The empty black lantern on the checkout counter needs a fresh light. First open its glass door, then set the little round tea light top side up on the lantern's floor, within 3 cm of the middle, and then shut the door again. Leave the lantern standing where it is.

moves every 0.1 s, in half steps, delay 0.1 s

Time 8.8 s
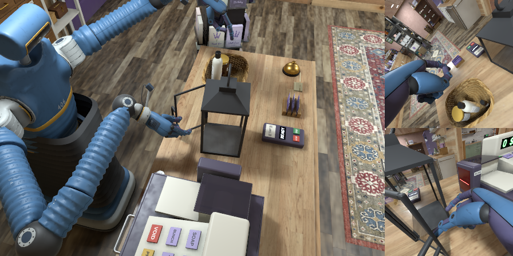C549 R487708438567559545554503416035t516506644i515577642m506535580r491531571e392699323 L519658513500600500403500526000t534410607i530382642m506469568r491472561e454670615

R473496564
R483498568
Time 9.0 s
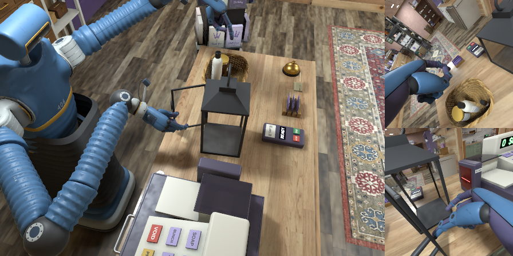C549 R485708445567559545554503416035t516506644i515577642m506535580r491531571e397699328 L519658512500600500403500526000t534410607i530382642m506469568r491472561e454669615

R491498568
R497496560
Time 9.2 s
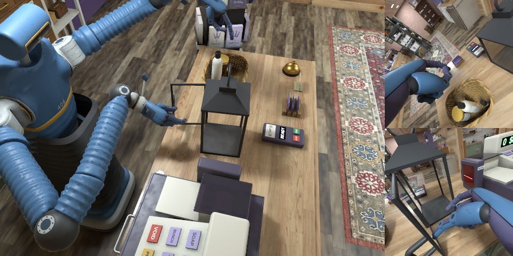C549 R484709452567559545554503416035t516506644i515577642m506535580r491531571e404698333 L519658512500600500403500526000t534410607i530382642m506469568r491472561e454670615

R501494548
R503496536
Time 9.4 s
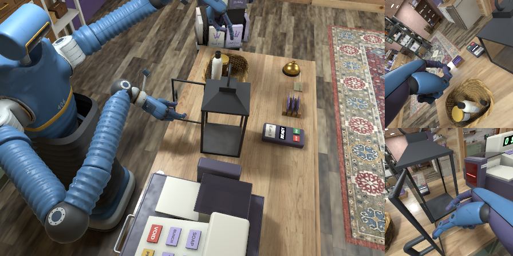C549 R484709458567559545553503416035t516506644i515577642m506535580r492531571e408697337 L519658513500600500403500526000t534410607i530382642m506469568r491472561e454669615

R504496528e522496522
R504496522t499500500
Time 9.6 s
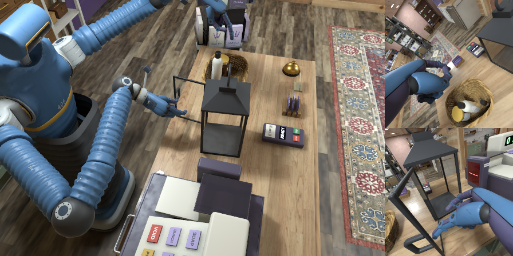C549 R485708461567559545554503416035t516506644i515577642m506535580r491531571e411697340 L519658512500600500403500526000t534410607i530382642m506469568r491472561e454669615

R502496518
R500498510
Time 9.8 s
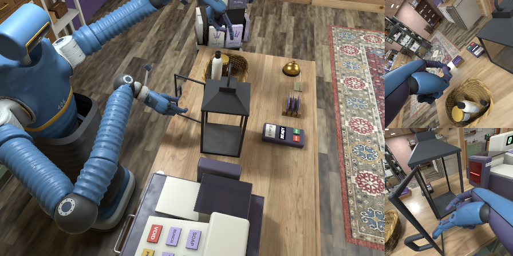C549 R486708463567559545554503416035t516506644i515577642m506535580r491531571e412696342 L519658512500600500403500526000t534410607i530382642m506469568r491472561e454669615

hold
hold
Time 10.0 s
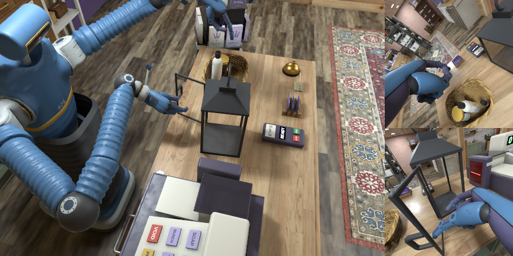C549 R486708463567559545553503416034t516507644i515577642m506535580r491531571e413696342 L519658512500600500403500526000t534410607i530382642m506469568r491472561e454669615

R486498484t499498499
R475498470502502500500t498498499
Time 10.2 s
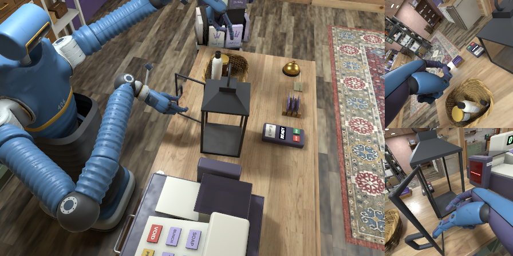C549 R485709463567559545554503416035t515506644i515577642m506535580r491531571e412696341 L519658512500600500403500526000t534410607i530382642m506469568r491472561e454669615

R469502461502510500500t499499500
R469508457500518500500e482482484
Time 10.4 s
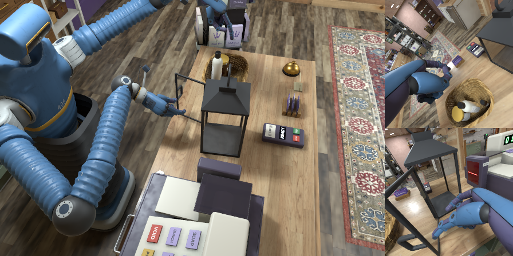C549 R481709457569559542549504413036t515505643i515577642m506535580r491531571e409697339 L519658512500600500403500526000t534410607i530382642m506469568r491472561e454669615

R473512456500528500500t500501500e490458496
R475512458500534500500t500501500e498450506 L498496500
